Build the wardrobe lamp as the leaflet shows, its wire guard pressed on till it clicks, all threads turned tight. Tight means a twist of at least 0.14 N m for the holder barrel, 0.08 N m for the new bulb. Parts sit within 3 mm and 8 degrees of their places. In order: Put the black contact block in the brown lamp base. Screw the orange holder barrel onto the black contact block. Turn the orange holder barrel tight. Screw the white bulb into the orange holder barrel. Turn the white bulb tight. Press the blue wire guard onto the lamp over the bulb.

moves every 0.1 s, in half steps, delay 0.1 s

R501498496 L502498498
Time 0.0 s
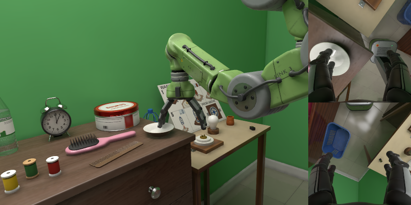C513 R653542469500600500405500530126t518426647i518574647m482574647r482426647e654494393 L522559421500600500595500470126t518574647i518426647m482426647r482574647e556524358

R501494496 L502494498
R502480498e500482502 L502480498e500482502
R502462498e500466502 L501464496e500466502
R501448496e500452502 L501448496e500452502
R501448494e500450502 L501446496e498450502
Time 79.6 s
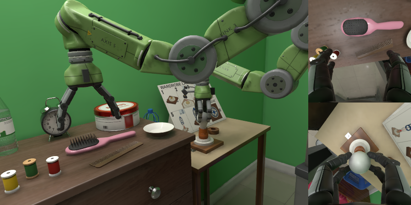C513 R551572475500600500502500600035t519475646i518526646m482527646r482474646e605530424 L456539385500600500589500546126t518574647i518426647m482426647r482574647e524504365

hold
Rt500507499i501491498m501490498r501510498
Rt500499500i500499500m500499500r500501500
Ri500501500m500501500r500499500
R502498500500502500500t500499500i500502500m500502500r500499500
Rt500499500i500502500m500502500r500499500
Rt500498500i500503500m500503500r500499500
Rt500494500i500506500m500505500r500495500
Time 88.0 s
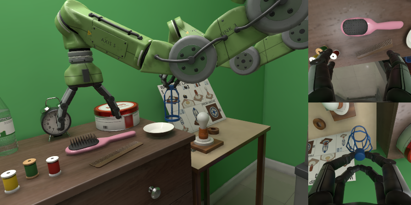C513 R521531490483595526416499446018t518484645i518518646m482504645r482495645e585510434 L456539385500600500589500546126t518574647i518426647m482426647r482574647e525504364

R601422460497474496500
R603430459500474498500
R599452460500478498500
R590478465497482496500
R561508476497488496500
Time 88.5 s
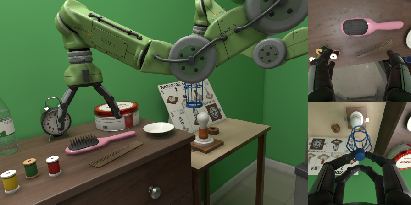C513 R545517480478595522429500430018t518484645i518518646m482504645r482495645e603505425 L456539385500600500589500546126t518574647i518426647m482426647r482574647e524504365

R531528489500492498500
R510526496
hold
hold
hold
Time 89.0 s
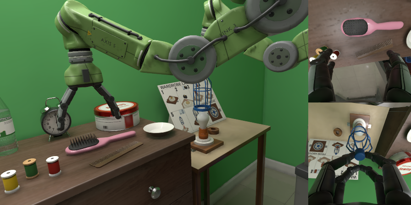C513 R548521478478595521431500427018t518484645i518518646m482504645r482495645e606508423 L455539385500600500589500546126t518574647i518426647m482426647r482574647e524504365

hold
hold
hold
hold
hold
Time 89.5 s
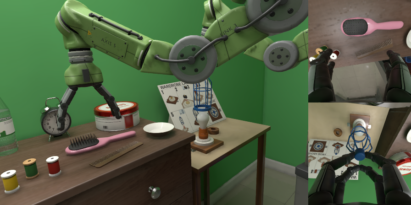C513 R548521478478595521431500427018t518484645i518518646m482504645r482495645e606508423 L456539385500600500589500546126t518574647i518426647m482426647r482574647e524504365

hold
hold
R502500498
hold
hold
hold
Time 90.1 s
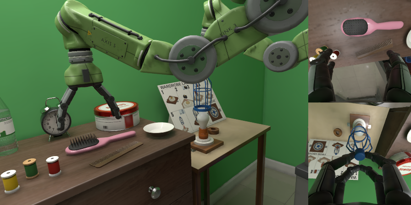C513 R548521478478595521431500427018t518484645i518518646m482504645r482495645e606508423 L456539385500600500589500546126t518574647i518426647m482426647r482574647e524504365

R504502497
R505506493
R505520493e509508491
R503536495e514512488
R504554497e514526488 Le500498500
R502566500
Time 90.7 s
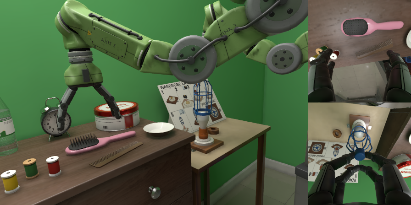C513 R548528477479596521431500427018t518484645i518518646m482504645r482495645e608511420 L456539385500600500589500546126t518574647i518426647m482426647r482574647e525504365

R502576500
R502578500
R504576497
R504568497
R504552497
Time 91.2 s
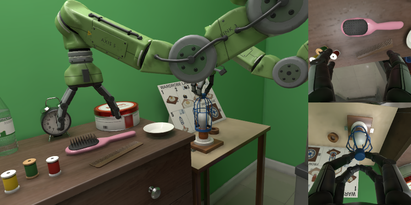C513 R548548477479596520431500427018t518484645i518518646m482504645r482495645e612522417 L456539385500600500589500546126t518574647i518426647m482426647r482574647e525504365

R502538498
R502518498
hold
hold
hold
hold
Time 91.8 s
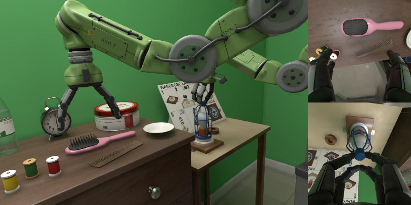C513 R548553477478595521431500427018t518484645i518518646m482504645r482495645e613524416 L456539385500600500589500546126t518574647i518426647m482426647r482574647e525504365

R504508499
R504516499
R504520499
R502518500
R502520498
R504524497
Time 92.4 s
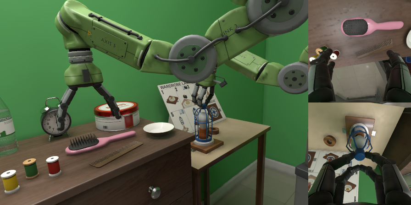C513 R548556478478595521431500427018t518484645i518518645m482504645r482495645e614525415 L456539385500600500589500546126t518574647i518426647m482426647r482574647e525504365

R505530495
R505536495
R505538495
R505536495
R505526495
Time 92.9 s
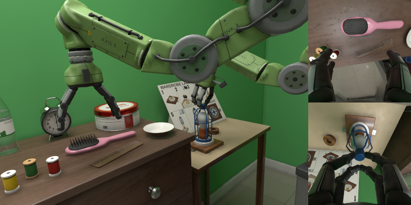C513 R548557478478595522431500428018t518483645i518518645m482504645r482495645e614525415 L456539384500600500589500546126t518574647i518426647m482426647r482574647e525504365

R505514495
R507502495
R507492495
R505490493
R505490493
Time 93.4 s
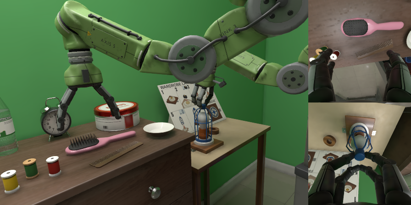C513 R548557478479596520431500428018t518484645i518518645m482504645r482495645e614525415 L455539385500600500589500546126t518574647i518426647m482426647r482574647e525504365

hold
hold
R505494495
R505498495t500526487i500463479m500466476r500534476
Rt500509497i500486495m500487494r500513494
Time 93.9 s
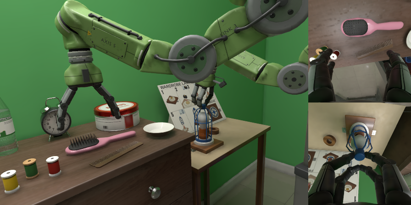C513 R548557478478595521431500428018t518483645i518517645m482504645r482495645e614525415 L455539385500600500589500546126t518574647i518426647m482426647r482574647e525504364

Rt500499500i500500501m500500501r500500501
Rt500499500i500501500m500501500r500499500
Rt500499499i500501499m500501499r500499499
Rt500499499i500502499m500501499r500499499
Rt500495500i500506500m500507500r500493500
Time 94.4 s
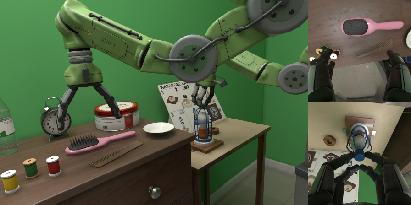C513 R549556477478595521431500428023t518480645i518520646m482507646r482492645e614525415 L456539385500600500589500546126t518574647i518426647m482426647r482574647e525504364

Rt500490501i500510501m500517501r500483501
Ri500507501m500518501r500483501
Rt500496501i500503501
R504494497m500508500r500493500
R504474497t500494500i500506500m500509500r500490500
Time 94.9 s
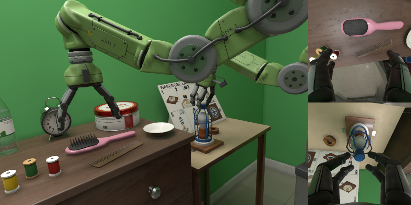C513 R549556477478595521431500427041t518471646i518528647m482525646r482475646e614525415 L456539385500600500589500546126t518574647i518426647m482426647r482574647e525504365

R507454495t500488500i500511500m500513500r500486500
R523442478t500487500i500514500m500515500r500485500
R544444459
R560458444
R567476439m500502500
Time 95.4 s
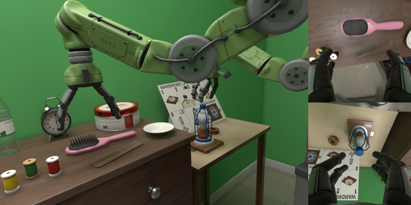C513 R554545472478595521431500427068t518457646i518541647m482542647r482458646e619522411 L455539385500600500589500546126t518574647i518426647m482426647r482574647e525504365

R558490446
R544496459
R525500478
hold
hold
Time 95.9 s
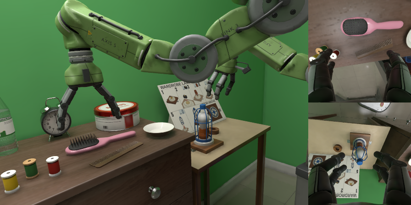C513 R565542462478595521431500427069t518457646i518542647m482543647r482457646e627521403 L456539385500600500589500546126t518574647i518426647m482426647r482574647e525504365

hold
hold
hold
hold
hold
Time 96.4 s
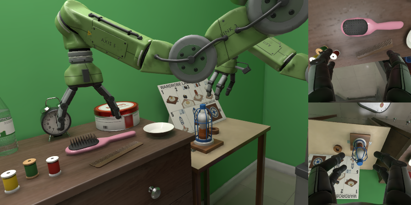C513 R565543462478595521431500427069t518457646i518542647m482543647r482457646e627521403 L456539385500600500589500546126t518574647i518426647m482426647r482574647e525504365

hold
hold
hold
hold
hold
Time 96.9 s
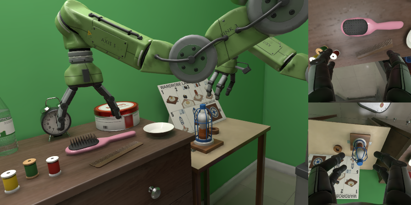C513 R565543462478595521431500427069t518457646i518542647m482543647r482457646e627521403 L456539385500600500589500546126t518574647i518426647m482426647r482574647e525504365

hold
hold
hold
hold
hold
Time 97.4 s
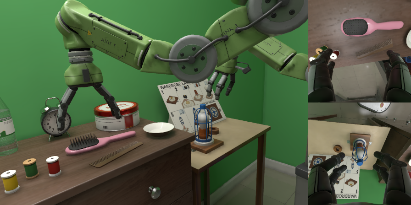C513 R565543462478595521431500427069t518457646i518542647m482543647r482457646e627521403 L456539385500600500589500546126t518574647i518426647m482426647r482574647e525504365

done
